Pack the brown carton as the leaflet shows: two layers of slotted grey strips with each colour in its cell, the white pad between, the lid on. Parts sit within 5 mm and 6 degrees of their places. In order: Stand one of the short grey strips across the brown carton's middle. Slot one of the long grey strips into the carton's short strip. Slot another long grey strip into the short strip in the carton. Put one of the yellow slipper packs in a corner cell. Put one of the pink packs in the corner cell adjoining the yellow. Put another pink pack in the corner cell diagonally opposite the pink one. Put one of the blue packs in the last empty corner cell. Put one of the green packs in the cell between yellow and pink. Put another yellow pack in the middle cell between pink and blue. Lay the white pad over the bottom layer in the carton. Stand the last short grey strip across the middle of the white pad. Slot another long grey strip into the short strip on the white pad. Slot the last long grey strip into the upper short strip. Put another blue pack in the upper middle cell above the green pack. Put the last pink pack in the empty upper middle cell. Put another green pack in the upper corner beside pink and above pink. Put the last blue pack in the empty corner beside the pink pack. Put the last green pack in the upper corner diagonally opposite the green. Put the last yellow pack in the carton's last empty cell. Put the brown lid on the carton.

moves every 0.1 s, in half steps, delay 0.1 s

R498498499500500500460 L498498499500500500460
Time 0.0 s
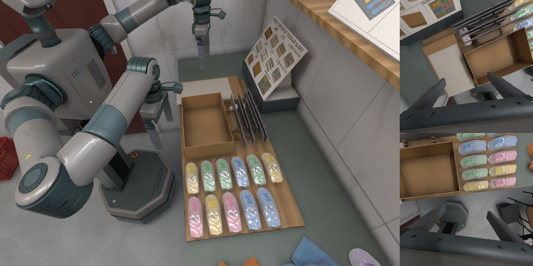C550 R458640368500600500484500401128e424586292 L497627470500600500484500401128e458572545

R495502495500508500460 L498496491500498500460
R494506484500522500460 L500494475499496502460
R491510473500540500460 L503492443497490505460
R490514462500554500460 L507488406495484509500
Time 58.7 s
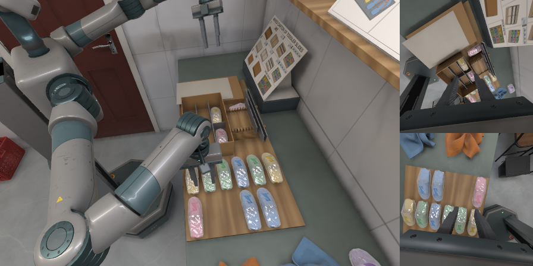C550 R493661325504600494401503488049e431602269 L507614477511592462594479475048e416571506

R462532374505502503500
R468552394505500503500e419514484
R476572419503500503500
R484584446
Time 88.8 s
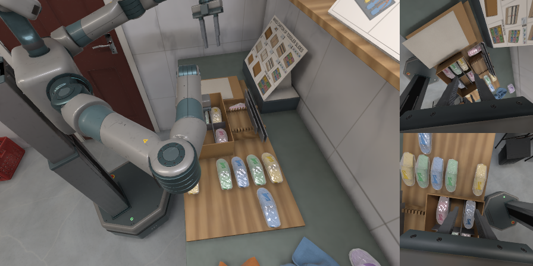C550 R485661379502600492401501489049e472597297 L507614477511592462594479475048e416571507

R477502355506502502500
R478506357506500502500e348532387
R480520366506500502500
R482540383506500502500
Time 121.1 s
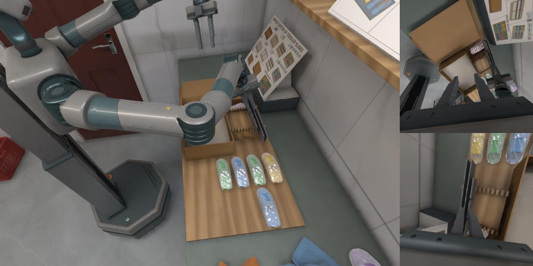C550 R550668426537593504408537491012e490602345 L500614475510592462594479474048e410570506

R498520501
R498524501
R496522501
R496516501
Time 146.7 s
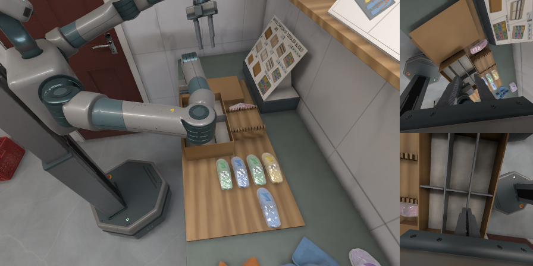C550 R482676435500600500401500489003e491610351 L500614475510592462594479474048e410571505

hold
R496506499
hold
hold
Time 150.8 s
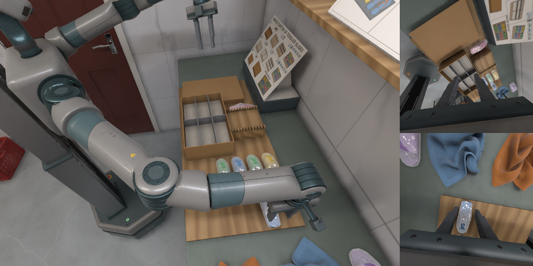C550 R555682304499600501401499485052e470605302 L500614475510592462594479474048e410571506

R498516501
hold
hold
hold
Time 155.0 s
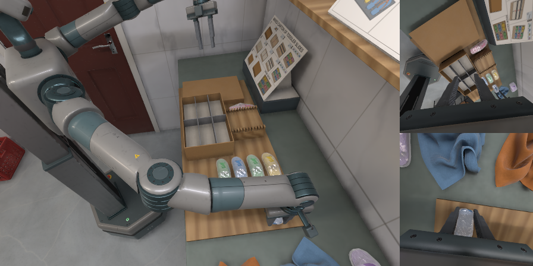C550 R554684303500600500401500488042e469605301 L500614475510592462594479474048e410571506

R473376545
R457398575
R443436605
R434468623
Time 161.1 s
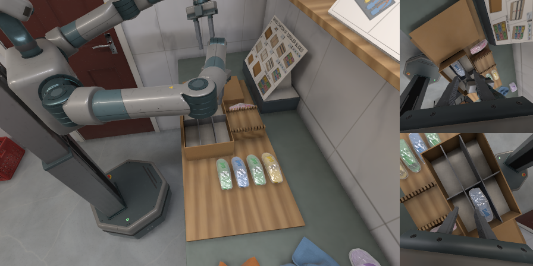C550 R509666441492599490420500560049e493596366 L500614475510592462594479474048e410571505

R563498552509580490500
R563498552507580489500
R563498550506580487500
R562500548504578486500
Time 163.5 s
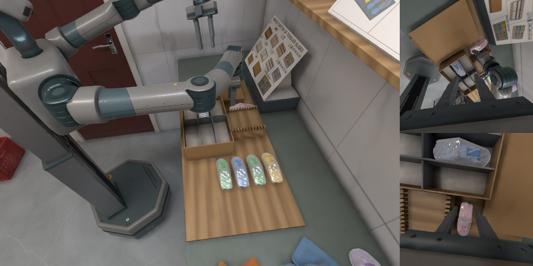C550 R529685456499600500489500599053e492607380 L500614475510592462594479474048e410571505

R496568501
R496552501501500498500
R496538501
R498520499
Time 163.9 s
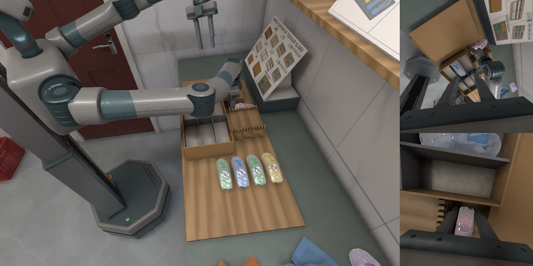C550 R529696456499600500489500599053e492612381 L500614475510592462594479474048e410571505

R498508499
hold
hold
hold
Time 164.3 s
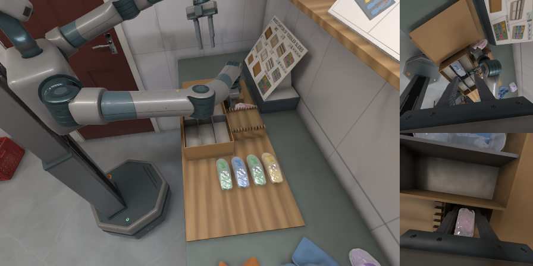C550 R529699456500600500489500599053e491613381 L500614475510592462594479474048e410571505

R496496499500500500495
hold
R498496499500500500495
hold
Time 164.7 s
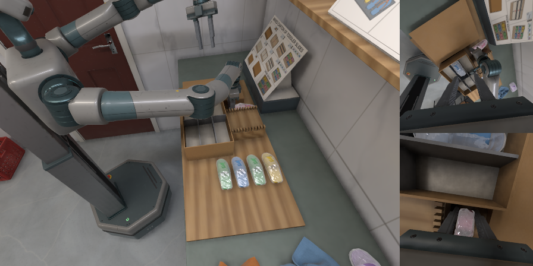C550 R529699456500600500489500599044e491613381 L500614475510592462594479474048e410571505

R498498501500500500495
hold
R496498501500500500495
hold
R496498499500500500505
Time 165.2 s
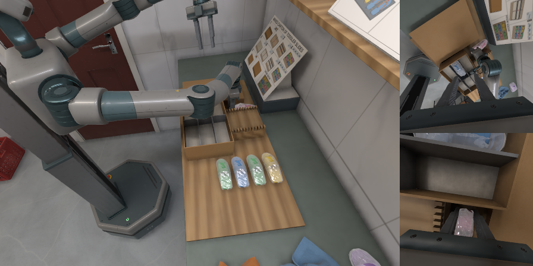C550 R529699456500600500489500599042e491613381 L500614475510592462594479474048e410571505

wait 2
R498484499
R498464499
R498432501
R496402501
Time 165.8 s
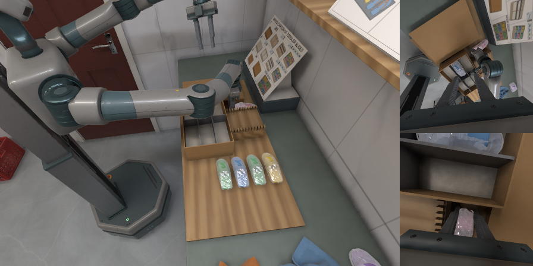C550 R529694456500600500489500599042e492611380 L500614475510592462594479474048e410571505

R493376496501496498500
R491364487498492499500
R480374457498476499500
R467398429499456502500
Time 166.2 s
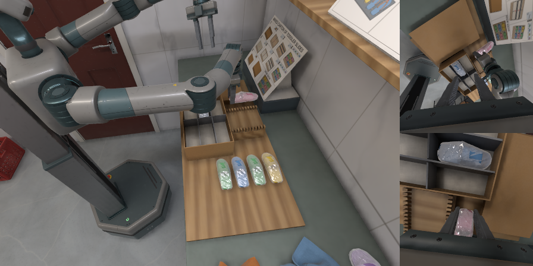C550 R528675455501600500486500599042e493603377 L500614475510592462594479474048e410571505

R453436396499438502500
R446468378499428502500
R442490370499422502500e486496366
R442498368498420501500e480498368
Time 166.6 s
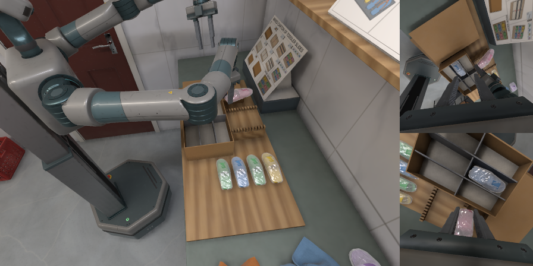C550 R520664434501600501446500584042e492596353 L500614475510592462594479474048e410571505

R440500370498420501500
R440500370498420501500
R440500368499420502500
R442500368499420502500
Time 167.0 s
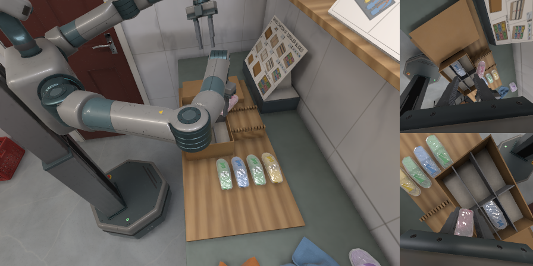C550 R510664412501600500413501549042e486596329 L500614475510592462594479474048e410570506

R442500368499420502500
R443500375498424501500
R449506389498434501500
R457512412498446501500
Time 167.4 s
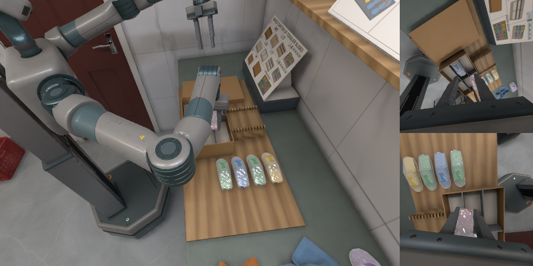C550 R502664392501600501400501510042e477597312 L500614475510592462594479474048e410570506

R473520445499464502500
R486522474
R494518490
hold
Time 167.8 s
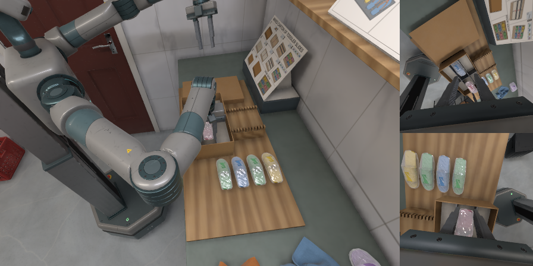C550 R497668382500600501401500489042e470599302 L500614475510592462594479474048e410571506

hold
hold
R497502503486500498500
R496508507474500497500e542496559 Le505506489
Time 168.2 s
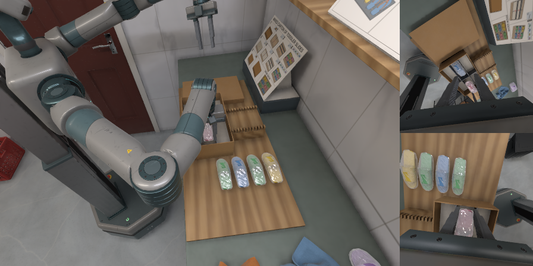C550 R497669382500600499401500489042e470599302 L500614475510592462594479474048e410570506

R497514512460500495500
R496514514456502494500
R497512512458502493500
R496510507464500495500
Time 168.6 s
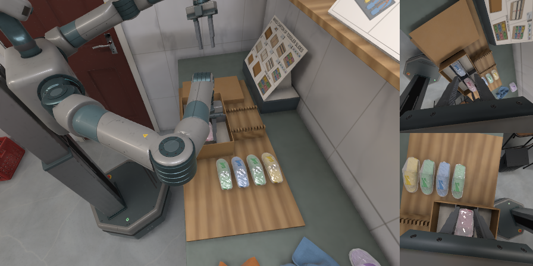C550 R497672384503597475400500490042e480599318 L500614475510592462594479474048e410571506

R497504503478500496500
hold
hold
R496498499
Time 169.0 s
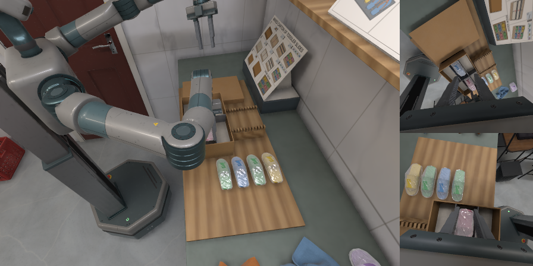C550 R497673385504594465400501490042e484599324 L500614475510592462594479474048e410571506

hold
hold
hold
R498498501498500499510
R498498501498500499507
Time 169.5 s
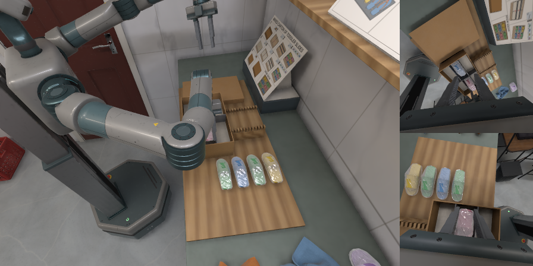C550 R497673385504594465401501490052e484599324 L500614475510592462594479474048e410571506

hold
hold
R496490499506500500500
R496478499518500503500
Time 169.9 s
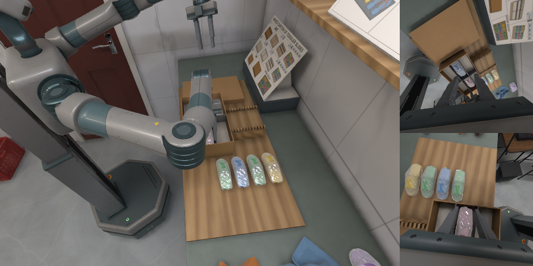C550 R497673385504594465401501490049e484599324 L500614475510592462594479474048e410571506

R501466488526500503500
R509458467526500503500
R522464435524500502500
R534478406520498503500
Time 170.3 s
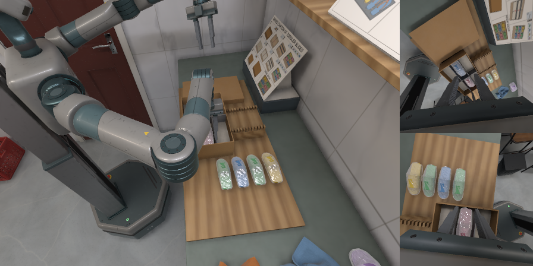C550 R499667380503598480401500490049e476598311 L500614475510592462594479474048e410571506

R543492385518498503500
R548498374518498501500
R546504374518500501500
R545514378516500500500
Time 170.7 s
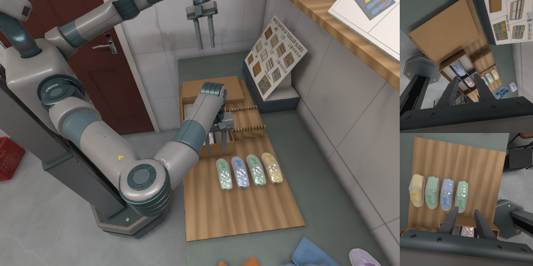C550 R507666359501600492401500489049e461599292 L500614475510592462594479474048e410571506

R539532393514498502500
R531554415510498501500
R519570443506500500500
R511576468502500499500
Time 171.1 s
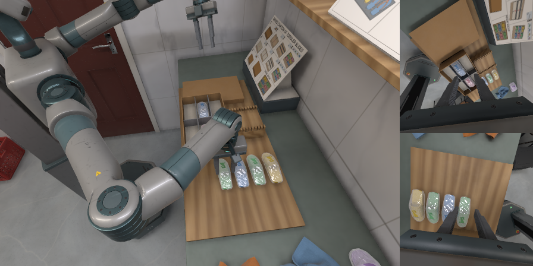C550 R513675342500600499401499488049e452599284 L500614475510592462594479474048e410571506

R504568485
R500550494501500498500
R499530498
hold
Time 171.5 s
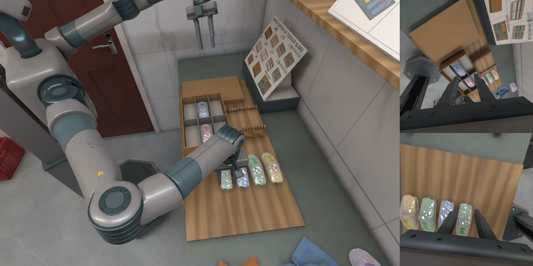C550 R514685340500600500401500488049e452600284 L500614475510592462594479474048e410571506

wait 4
R498496501
hold
hold
R499508502500500500504
R499518502
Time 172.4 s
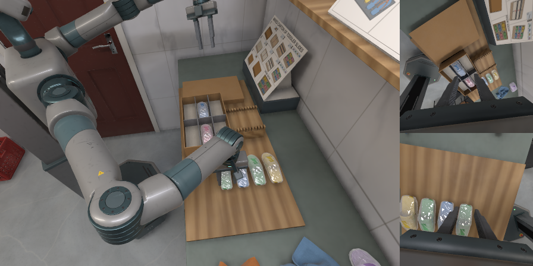C550 R514686340500600500401500488049e452600284 L500614475510592462594479474048e410571506

R499534502
R499540502
R498546501
R496546501
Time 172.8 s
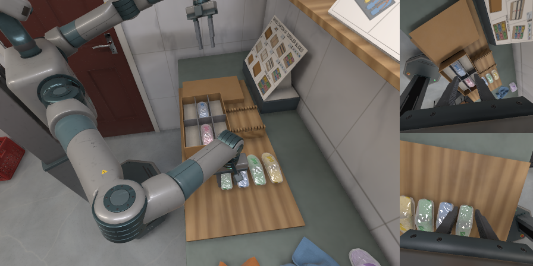C550 R515692341500600500401500488053e454601286 L500614475510592462594479474048e410571506

R496536499
R498526499
R498512499
hold
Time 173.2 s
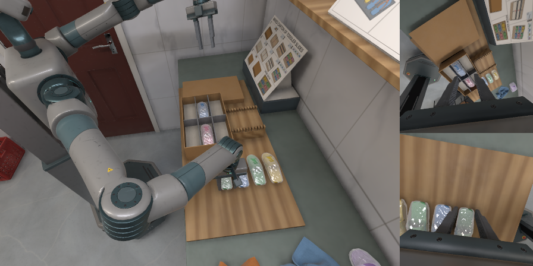C550 R515698340500600500401500488053e455602286 L500614475510592462594479474048e410571506

hold
hold
R498496501500500500495
hold
R498498501500500500495
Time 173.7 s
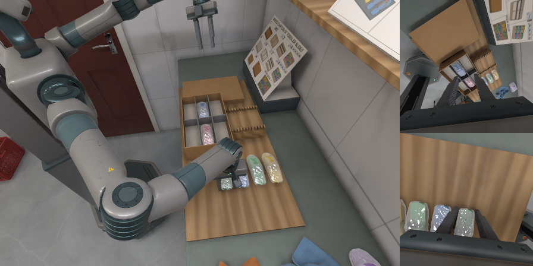C550 R515699341500600500401500488048e455602287 L500614475510592462594479474048e410571506

hold
R498498499500500500495
hold
R496498499500500500495
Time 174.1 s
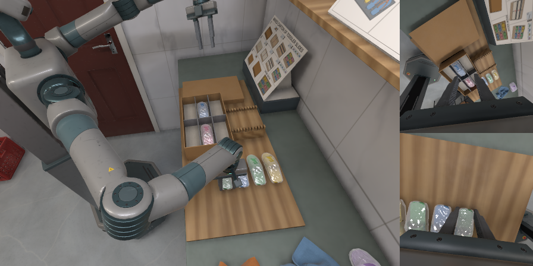C550 R515699341500600500401500488043e455602287 L500614475510592462594479474048e410571506

hold
R496498501501500498505
hold
R498498501500500500500
